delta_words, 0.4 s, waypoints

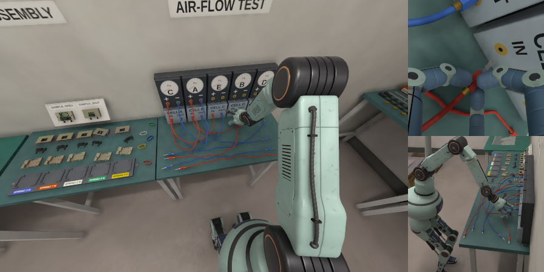R 200 645 615, -11 73 67, 79 -34 51, 9, tips 0 -14 132, 8 5 131, -12 9 133. Base. Head -10 54. Camera 693, 0 81 59, 100 0 0

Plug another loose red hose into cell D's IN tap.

R left 1 down 2 away 6 tipaway 1 ccw 1 close 9t500506496i500500501m508491492 B500500500 E499499
